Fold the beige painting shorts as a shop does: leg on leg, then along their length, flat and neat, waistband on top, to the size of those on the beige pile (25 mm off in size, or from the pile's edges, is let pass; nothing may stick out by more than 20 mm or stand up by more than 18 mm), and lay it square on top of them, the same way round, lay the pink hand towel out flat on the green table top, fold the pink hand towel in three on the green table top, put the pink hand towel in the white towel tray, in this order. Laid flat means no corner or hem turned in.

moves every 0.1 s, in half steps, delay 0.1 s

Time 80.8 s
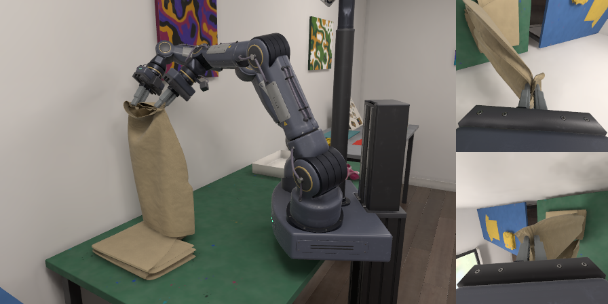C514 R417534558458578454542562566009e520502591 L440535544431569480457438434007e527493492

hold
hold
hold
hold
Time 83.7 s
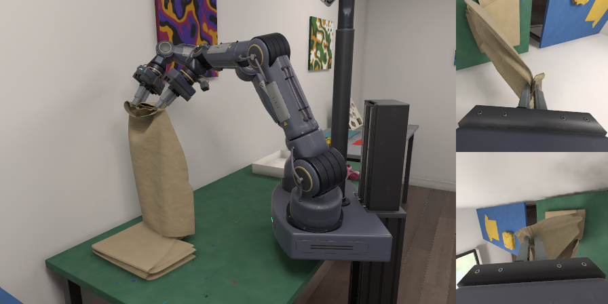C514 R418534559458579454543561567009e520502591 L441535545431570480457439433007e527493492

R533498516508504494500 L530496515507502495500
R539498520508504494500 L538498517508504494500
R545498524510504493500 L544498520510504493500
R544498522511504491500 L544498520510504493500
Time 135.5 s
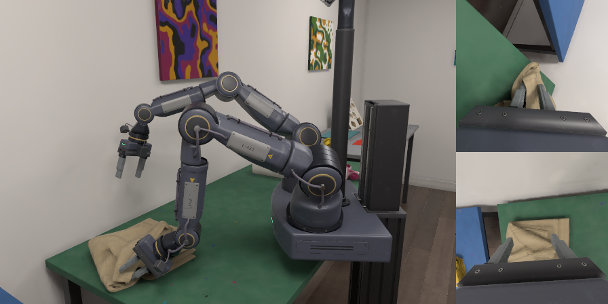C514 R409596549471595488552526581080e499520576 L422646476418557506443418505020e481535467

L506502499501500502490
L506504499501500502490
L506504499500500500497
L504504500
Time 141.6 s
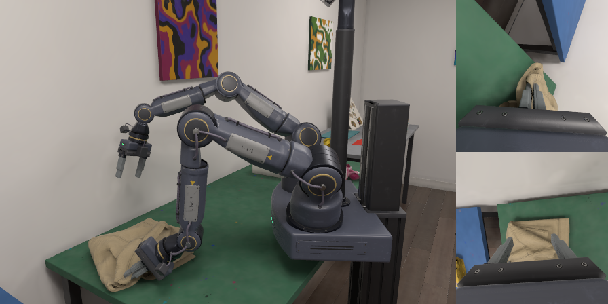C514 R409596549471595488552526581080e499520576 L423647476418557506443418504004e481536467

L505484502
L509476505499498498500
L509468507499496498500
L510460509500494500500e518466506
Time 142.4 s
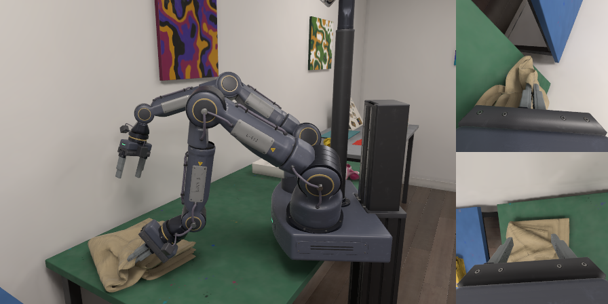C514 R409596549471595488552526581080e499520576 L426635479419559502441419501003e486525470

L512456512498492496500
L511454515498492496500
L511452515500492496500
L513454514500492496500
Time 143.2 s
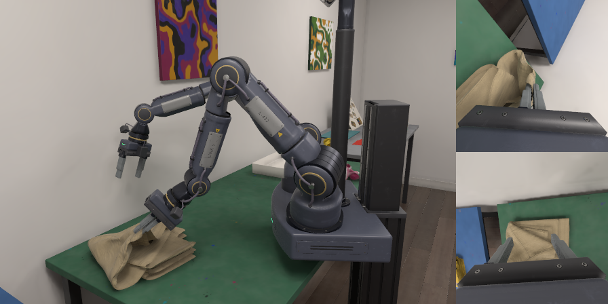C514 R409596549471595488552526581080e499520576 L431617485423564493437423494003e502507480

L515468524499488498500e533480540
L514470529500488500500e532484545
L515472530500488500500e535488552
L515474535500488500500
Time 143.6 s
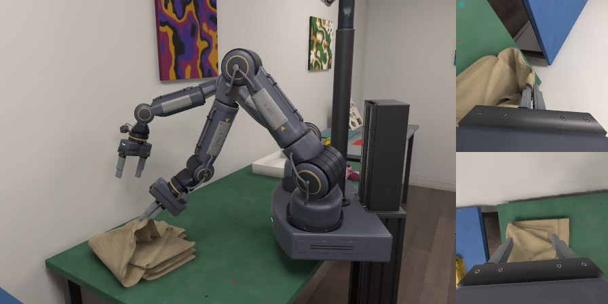C514 R409596549471595488552526581080e499520576 L434610491425564486437423488003e510502488

L516476537500486500500
L516480537500488500500
L514484533500490500500
L510488524500492500500
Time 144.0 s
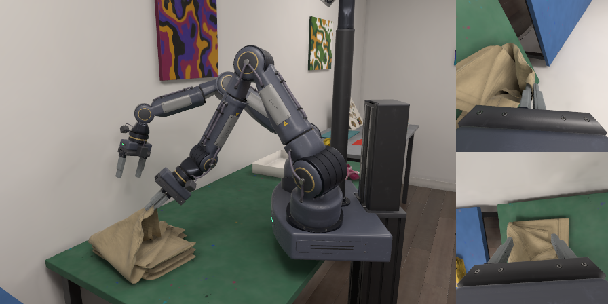C514 R409596549471595488552526581080e499520576 L436606498426564480438424483003e518500501

L507492517500494500500
hold
L503498503
hold
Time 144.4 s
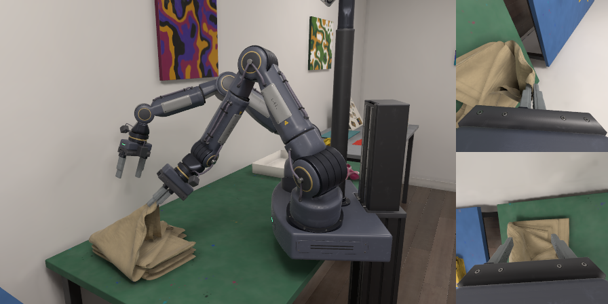C514 R409596549471595488552526581080e499520576 L437604502427565477438424481003e521500505

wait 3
L501498497
hold
L501498497
hold
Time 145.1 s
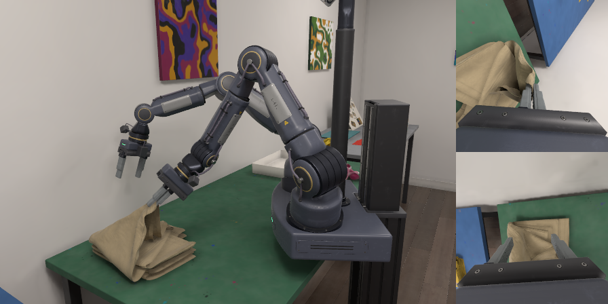C514 R409596549471595488552526581080e499520576 L437604502427565477438424481003e521500505

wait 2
R507500501503498501500 L502498499500502500500
R515500504503494503500 L502498499500504500500
R522502506507490506500 L504498498501506502500
R529506507509488507500 L504498498501508502500
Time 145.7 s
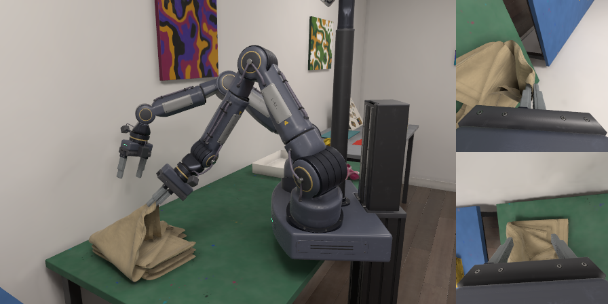C514 R410596550470595489550526583080e500518577 L437604502427565478438424482003e521500504

R535508505512486508500 L502498499500510500500
R538508503515482509497 L502498499500512500500
R539510501515482509500 L502498499500512500500
R539510501513482510500 L502498499500512500500
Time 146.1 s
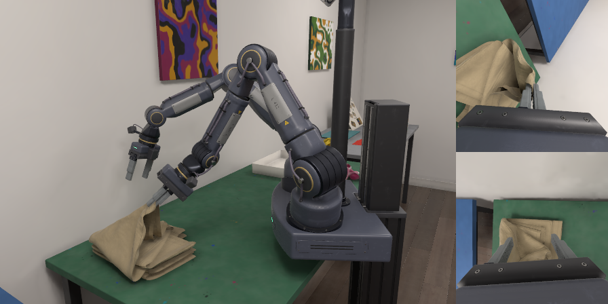C514 R416598551466594493541522589080e506512578 L437604502425564483437423485003e520499501

R538512497515482509500 L502500499500512500500
R537512495515482509500 L503500501501512502500
R538514492515482509500 L502498499501512502500
R539512490515484509500 L504498498500514500500
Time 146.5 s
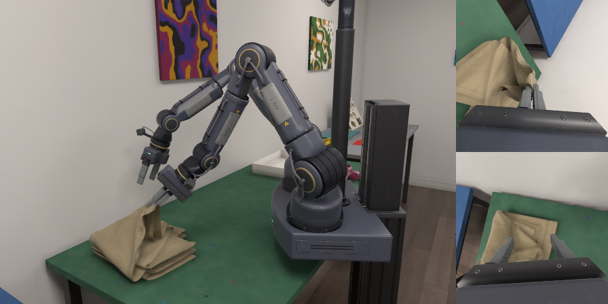C514 R424601551460591498525513596077e511506576 L437604502424564490436423492003e519498496

R538514486513484510500 L502498499500514500500
R538514486513482510497 L503498501500512500500
R537516484514484512500 L502498499500512500500
R537516480510486513500 L502498499500514500500
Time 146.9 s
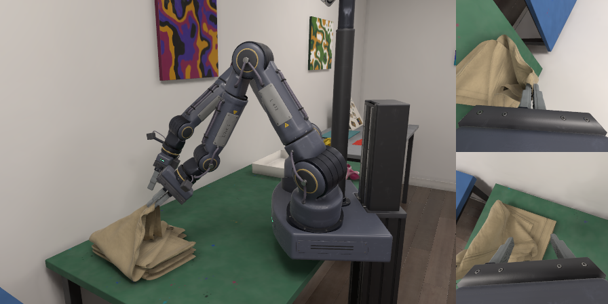C514 R432604548453588501511504599077e516502571 L437604502423564498436423498003e517498490

R541516474505488517500 L502498499500514500500
R546518470502488519500 L503498501501516502500
R550520463500490520500 L504498498501516502500
R551520461499490522500e572548302 L502498499500516500500
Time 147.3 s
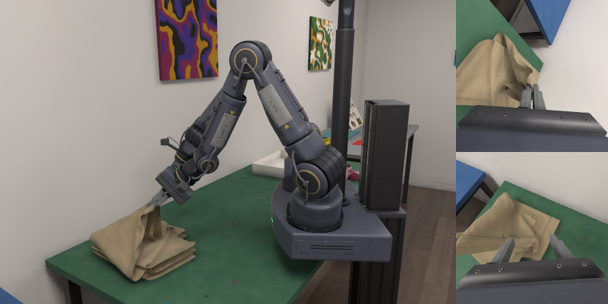C514 R441608543442582500501501600074e524499553 L437604502423564506436423505003e515497483

R545514457499490524500e576574317 L503498501500516500500
R539514459499490524497e573590345 L503498501500516500500
R533520460499490522500e562596375 L503498501500516500500
R526520465499490522500e553596401 L501498502500516500500
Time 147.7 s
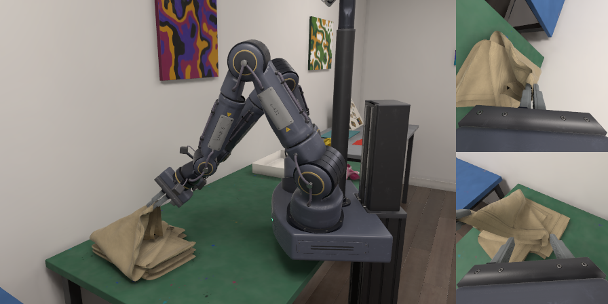C514 R451613534430571495494501600074e540513515 L437605502425564515437423512003e513497475

R514510481500494515500 L503498501500510500500e491506465
R506504493 Le492508466
R503500501 Le493508468
Le491510469
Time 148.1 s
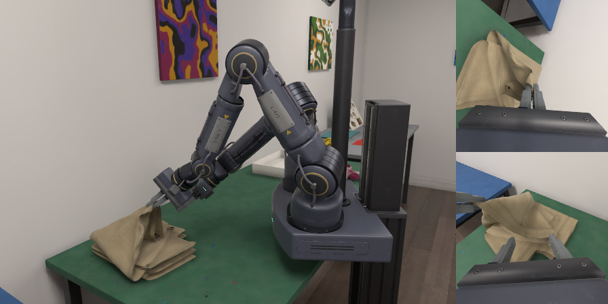C514 R454615529423563491489500599071e548527501 L437604502426564520438423517003e512498467

Re486480517
Re474460535
Re469454544
Re470458546
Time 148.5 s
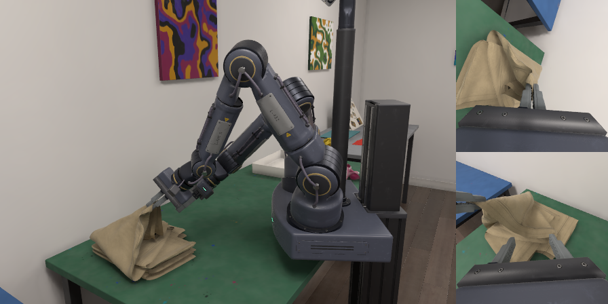C514 R454615529423563491489500599071e545522504 L437604502426564520438423517003e511499463

Re470460546
Re470466546
Re469468548
R502506495500498504500e475490524 L501498502500504500500
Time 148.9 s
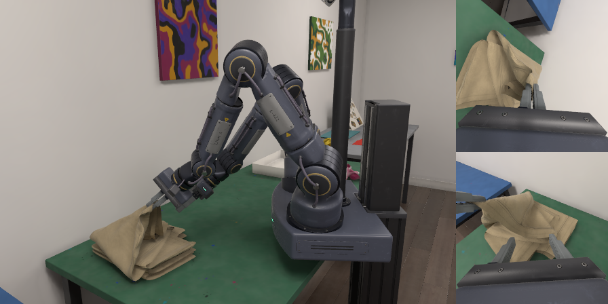C514 R454615529423563491489500599071e539514514 L437604502426564520438423517003e511499463

R501516482499494513500 L501498502500508500500e495508474
R499526472500492520500 L503498501500508500500
R491532465498496520500
R482532464495500519500 L503496501501502502500
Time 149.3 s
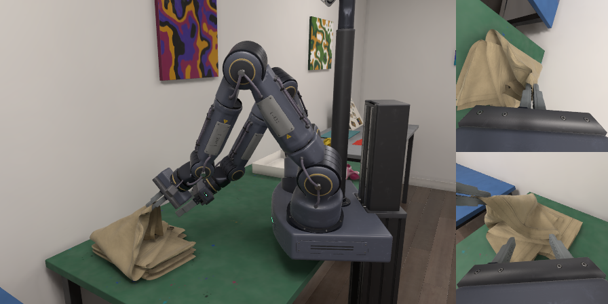C514 R454618527419558489486500599071e536519511 L437605502427564523439423519003e510500460

R480530463497500519500 L503498501
R483528466498500516500
R489520474498500510500
R494512485498500505500
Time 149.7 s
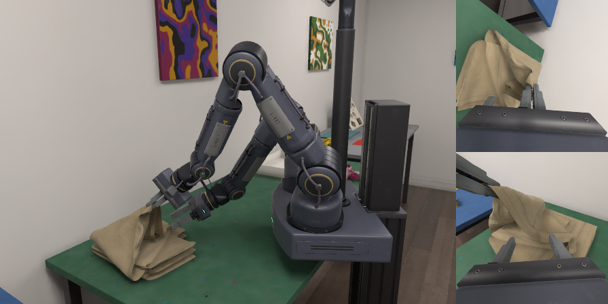C514 R450626518412545487485500599071e539535500 L437605502427564524439423520003e510500459

hold
hold
hold
hold
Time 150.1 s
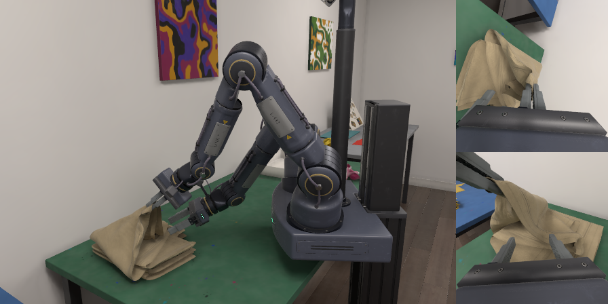C514 R449628516411543487485500599071e539539498 L437605502427564524439423520003e510500459

hold
R502498504 L503496503
L504496505
R502498504
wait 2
R501500502
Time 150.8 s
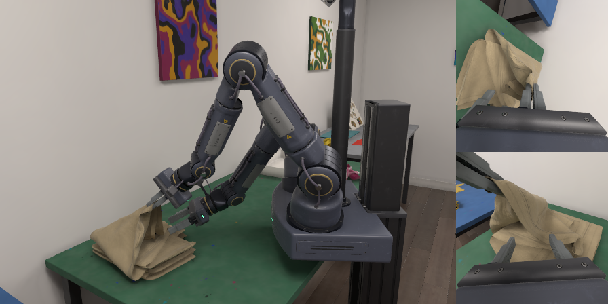C514 R449628516411543487485500599071e539539498 L437604502427564524439423520003e510500459

R489504500 L501498502
R478508499501500502500
R471512499
R472512497e473512507
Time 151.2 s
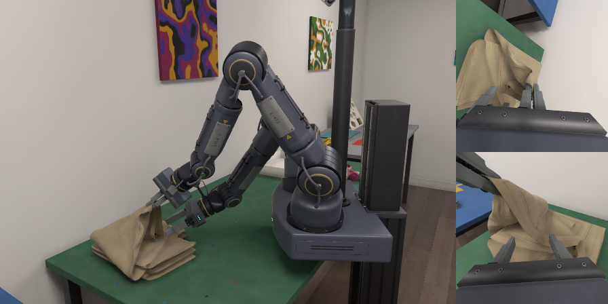C514 R445629516410542487485500599071e537540498 L437604502427564524439423520003e510500459

R472510497e472510510
R472510497e477514508
R473510498e477516508
R471510497e480518504
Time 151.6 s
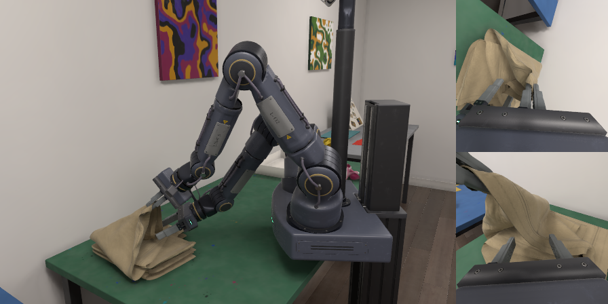C514 R438632514410542487485500599071e532543499 L437604502427564524439423520003e510500459

R471510497e480518504
R473508498
R485504500
hold
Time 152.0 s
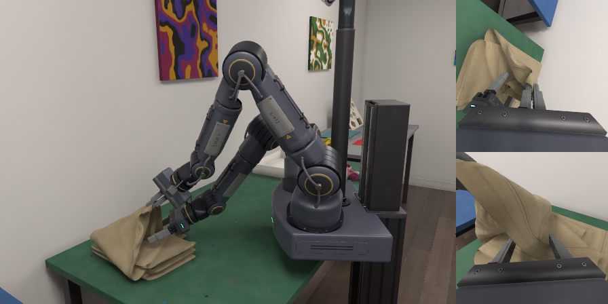C514 R432634514410542487485500599071e528547500 L437604502427564524439423520003e510500459

hold
hold
R501498502500498500491
R502498504500498500481
R502498506
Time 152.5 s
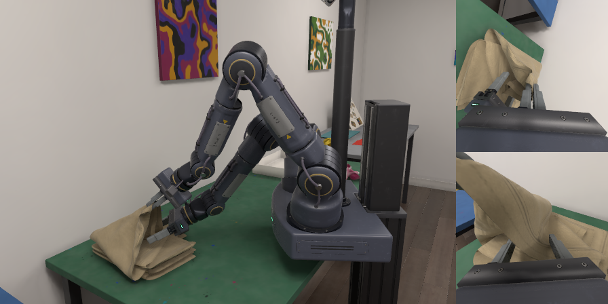C514 R432634514410542487485500599071e527547501 L437604502427564524439423520003e510500459

R502498506498500501470
hold
R502498506501500502477
R502498506
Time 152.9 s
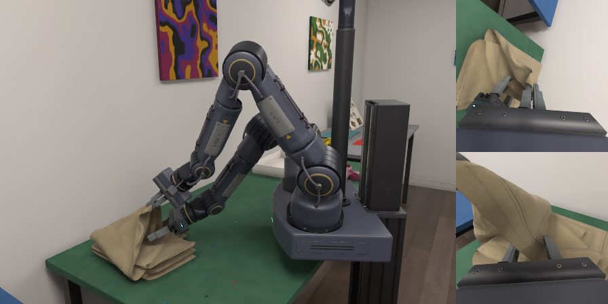C514 R432634514410542486485500599041e526547501 L437604502427564524439423520003e510500459

R502498506500500500490
R500498504
R500498504500500500490
R502498506
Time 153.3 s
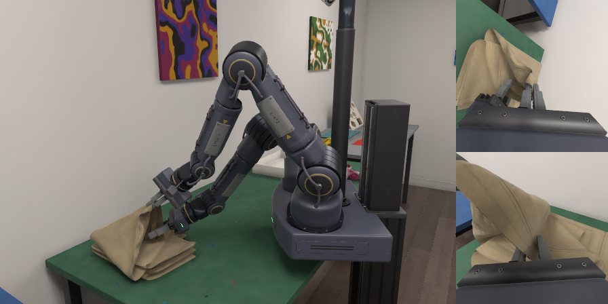C514 R432634515410542486485500599021e526547501 L437604502427564524439423520003e510500459

R502498506500500500495
R502498506498500501495
R502498506
hold
